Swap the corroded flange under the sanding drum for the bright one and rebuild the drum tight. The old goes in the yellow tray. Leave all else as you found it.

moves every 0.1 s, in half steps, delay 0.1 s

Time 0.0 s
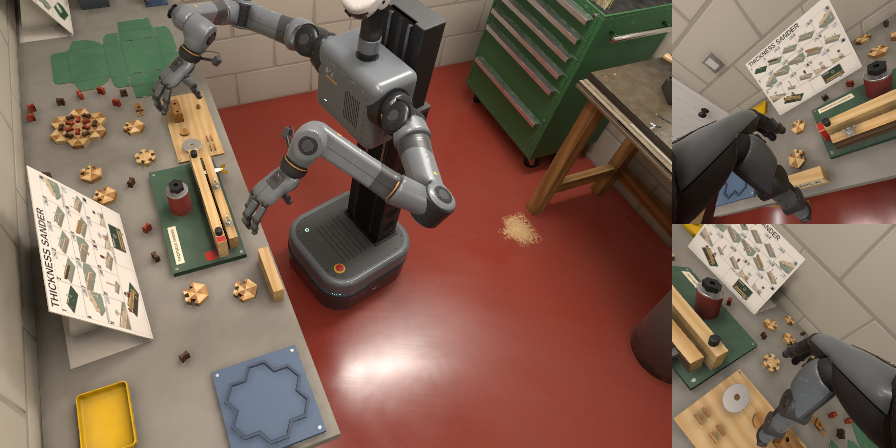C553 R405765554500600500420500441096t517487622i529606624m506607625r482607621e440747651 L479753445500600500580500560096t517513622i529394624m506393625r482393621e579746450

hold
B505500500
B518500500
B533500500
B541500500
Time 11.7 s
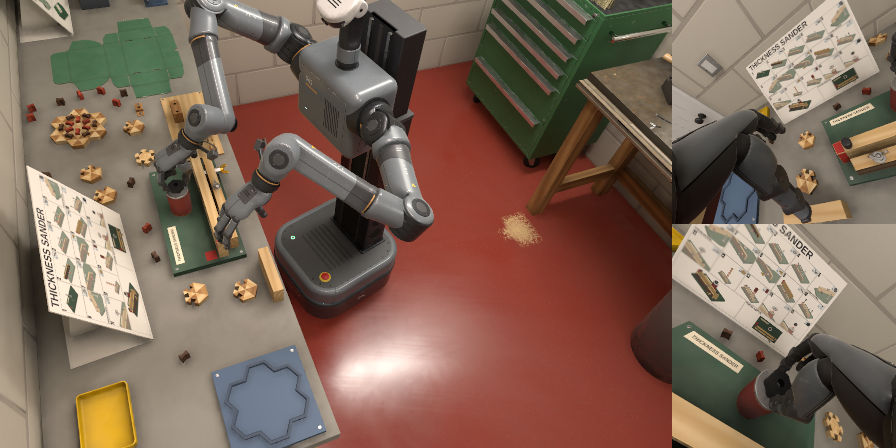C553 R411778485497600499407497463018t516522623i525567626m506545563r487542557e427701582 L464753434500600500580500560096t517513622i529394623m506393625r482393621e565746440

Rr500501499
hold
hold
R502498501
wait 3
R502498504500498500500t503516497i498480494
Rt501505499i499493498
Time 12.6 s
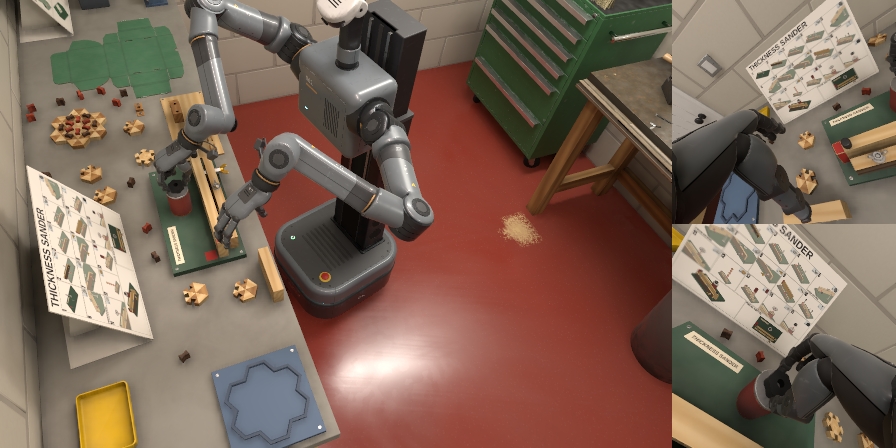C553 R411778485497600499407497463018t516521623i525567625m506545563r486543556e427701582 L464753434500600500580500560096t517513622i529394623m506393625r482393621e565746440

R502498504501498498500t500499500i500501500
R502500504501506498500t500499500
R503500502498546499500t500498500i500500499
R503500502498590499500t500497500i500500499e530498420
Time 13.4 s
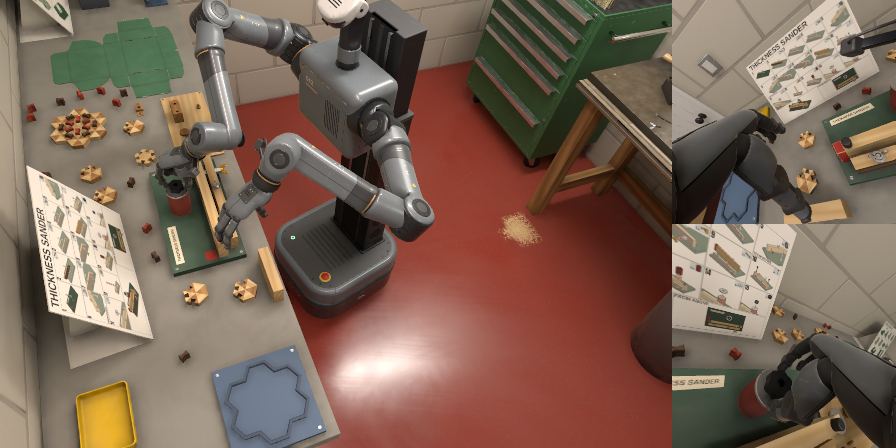C553 R412778485498600500410498543033t516512623i526579625m506544567r487542560e435704559 L464753434500600500580500560096t517513622i529394623m506393625r482393621e565746440

R516500496501564498500t500489500m500500506r500499505e536518442
R526502492t500496500r500500504e533496466
R520498493i500501500e521490484
Rt500501500m500500501
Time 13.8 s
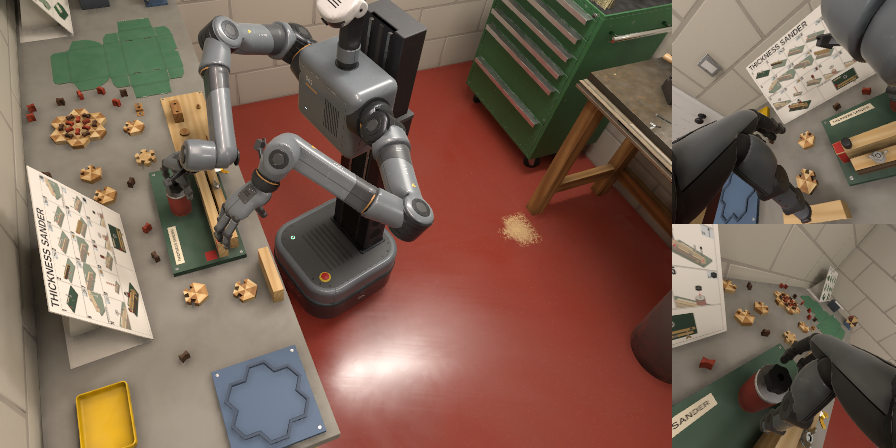C553 R416778484499600502433498574053t517498623i528593625m506544574r487540566e442706551 L464753434500600500580500560096t517513622i529394623m506393625r482393621e565746440

R500500500
hold
hold
hold
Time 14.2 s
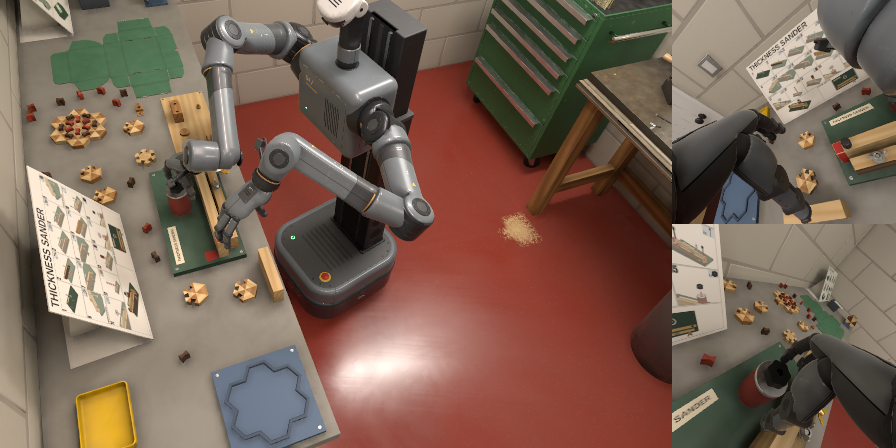C553 R416778484499600502433498574052t517499623i528593625m506544575r487540566e442706551 L464753434500600500580500560096t517513622i529394623m506393625r482393621e565746440

hold
hold
R495498476
R493498452
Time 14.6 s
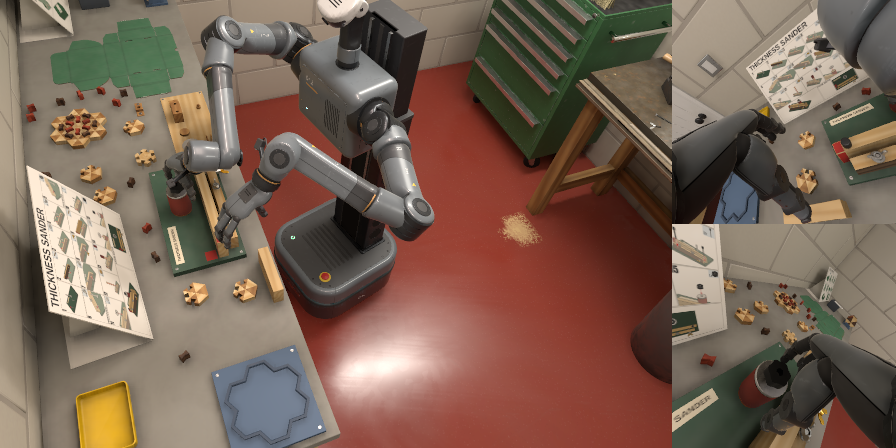C553 R416778483498600502433498574052t517499623i528593625m506544575r487540566e443707549 L464753435500600500580500560096t517513622i529394623m506393625r482393621e565746440

R502500448
R515500458
R530500469499500502500i500496501
R536500482
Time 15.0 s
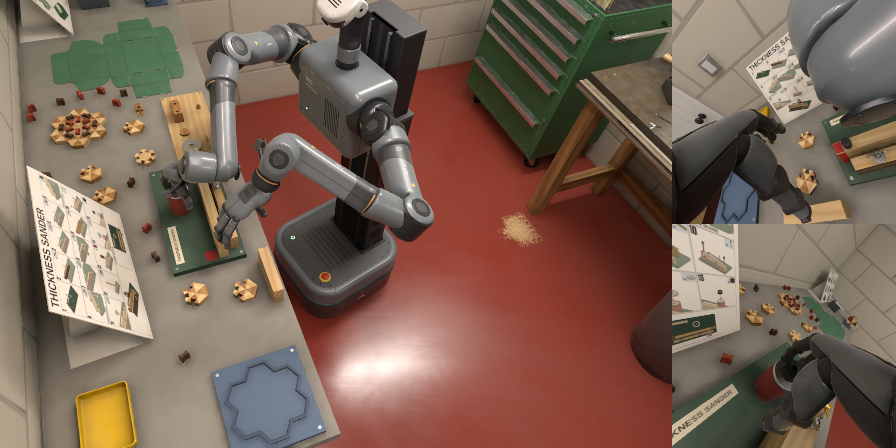C553 R417778473499600502433498574054t517499623i528596624m506544575r487540566e448714541 L464753434500600500580500560096t517513622i529394623m506393625r482393621e565746440

R541500496i500495501
R546500513i500494501e505478507
R538498531e502462517
R523496541e501454522
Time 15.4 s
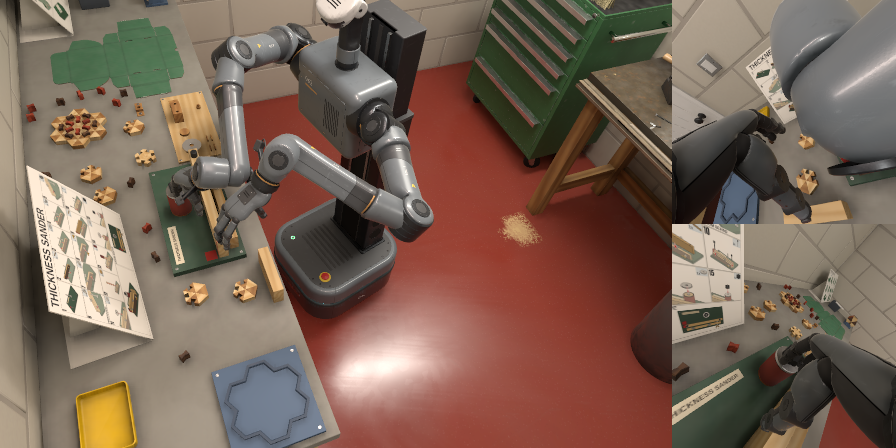C553 R425778472498600502432497573050t517499623i527589626m506544575r487540566e450709542 L464754434500600500580500560096t517513622i529394623m506393625r482393621e565746440

R503498543i501503499e494460527
R486500540i501505499 L496500502
R472500532i501506499
R462500522i501509499
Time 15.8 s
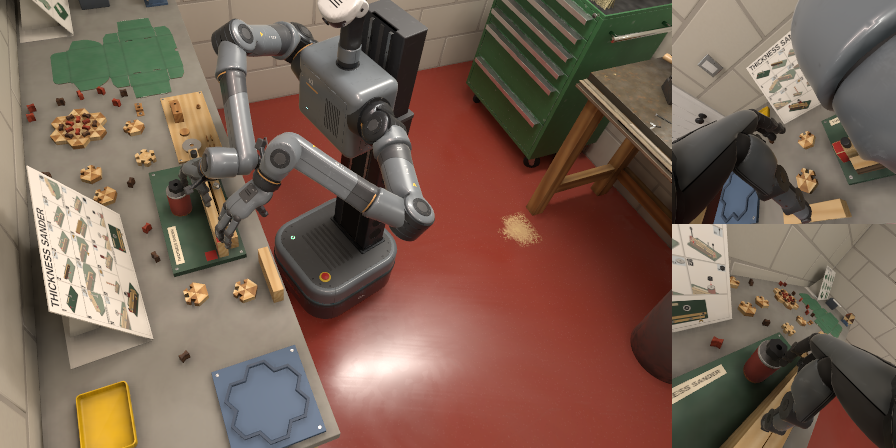C553 R426777480498600502433497574048t517499623i527585625m506544575r487540566e448703548 L464753435500600500580500560096t517513622i529394623m506393625r482393621e565746440

R455500506i501511499 L498502499
R450498490i501510499
R460500472i501505499
R477502464i500501500
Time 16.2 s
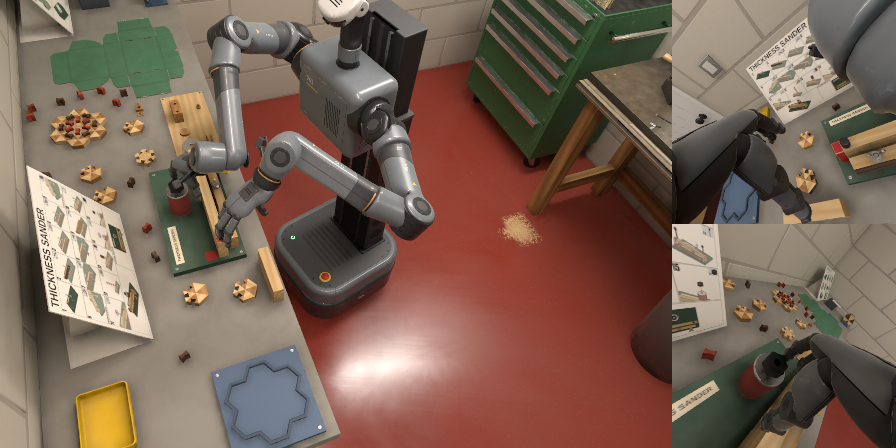C553 R417777481498600502434498575055t517499623i528597624m506544575r487540566e446706547 L463753435500600500580500560096t517513622i529394623m506393625r482393621e565746440

R498500464i500497500 L503498499
R510498467i500496501
R523498472i500494501
R535498479i499492501
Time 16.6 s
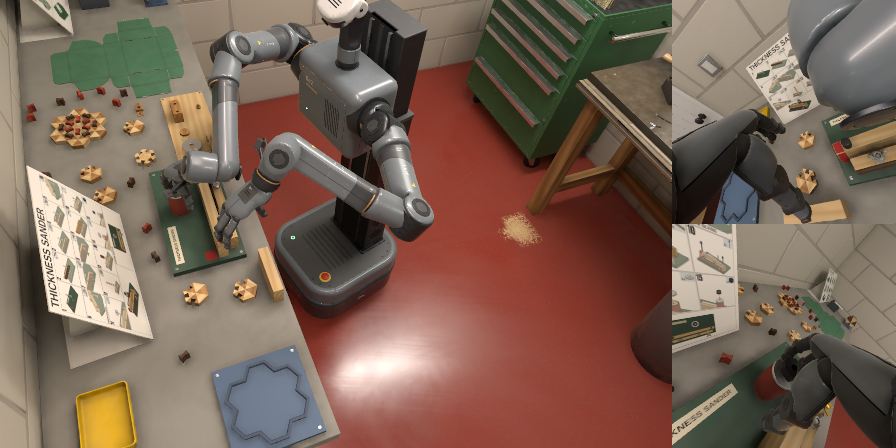C553 R417777473498600502433497574055t517499623i528599624m506544575r487540566e450712541 L464753435500600500580500560096t517513622i529394623m506393625r482393621e565746440

R543498493i499491502e517488494
R547498511i499491502
R540500530i500495501
R523498541
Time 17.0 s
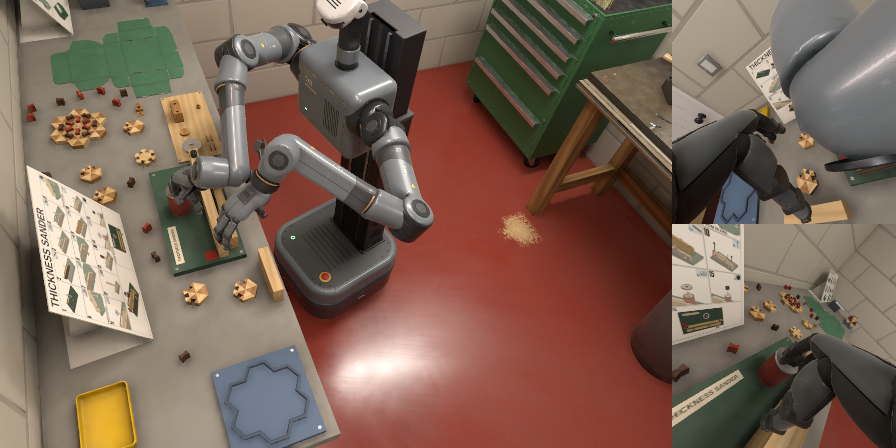C553 R425777472498600502432497573050t517499623i527589626m506544575r487540566e452708542 L464753434500600500580500560096t517513622i529394623m506393625r482393621e565746440

R502498540i500502499
R488500537i501504499 L496502500
R475502532i501509499
R463502525i501512499
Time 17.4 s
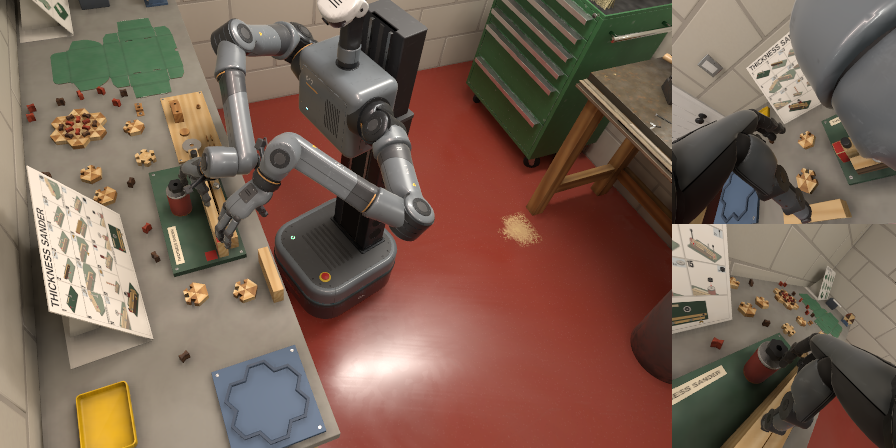C553 R426777480498600501433497574048t517499623i527584626m506544575r487540566e447703548 L464753434500600500580500560096t517513622i529394623m506393625r482393621e565746440

R451500509i501513499
R450500490i501511498
R464502470i501505499 L498502496
R482500464i500501500
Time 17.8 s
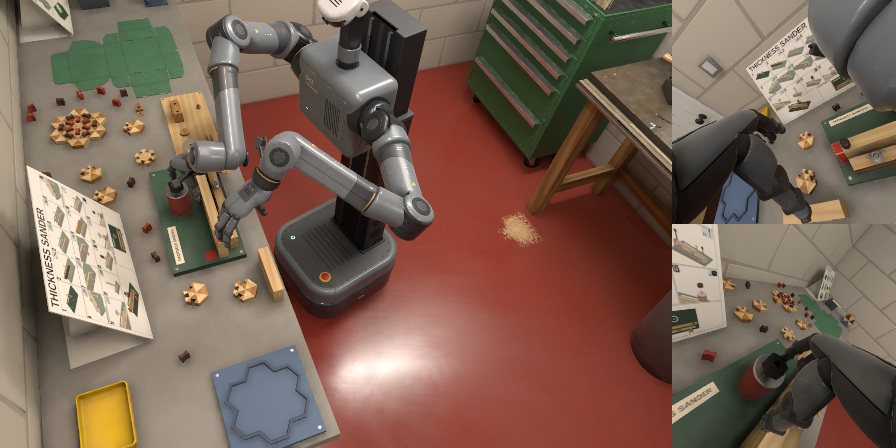C553 R417777481498600501433498575055t517499623i528598624m506544575r487540566e446706547 L463753435500600500580500560096t517513622i529394623m506393625r482393621e564746439

R498498464i500496501
R510498467i500495501e528522468
R524500470i499493501
R535500479i499493501
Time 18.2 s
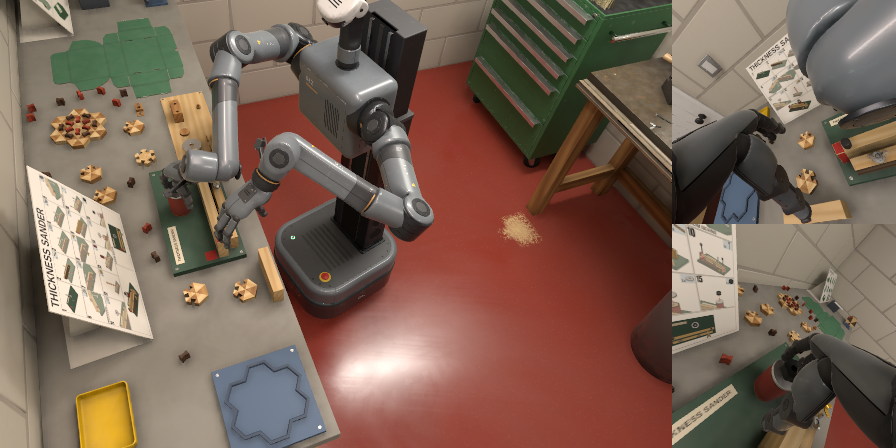C553 R417777473498600502433497574055t517499623i528598624m506544575r487540566e451712541 L463753435500600500580500560096t517513622i529394623m506393625r482393621e564746440

R542500495i499492501 L503500499
R546500513i499491501
R540498530
R524496539
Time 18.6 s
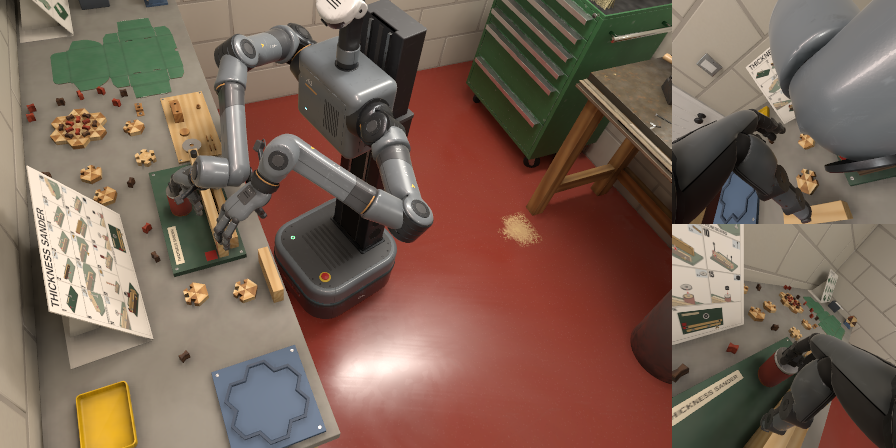C553 R425777472498600502432497573050t517499623i527588625m506544575r487540566e451708542 L464753434500600500580500560096t517513622i529394623m506393625r482393621e565746440

R504500541i500503500
R489502540i501504500 L496502500
R475502532i501507500
R462500522i501510499e487492515
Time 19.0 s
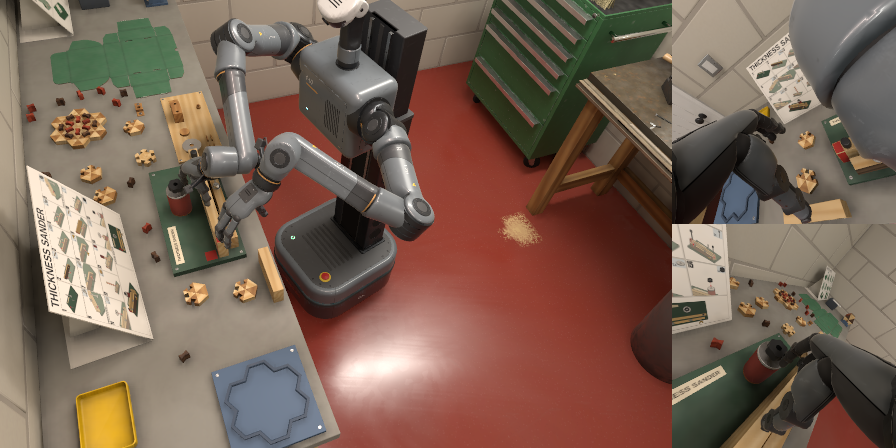C553 R426777480498600501433497574048t517499623i527585626m506544575r487540566e447703548 L464753434500600500580500560096t517513622i529394623m506393625r482393621e565746440

R452500507i501511499
R450500490i501511498
R463502472i501505499 L498504496
R480502463 L502502497
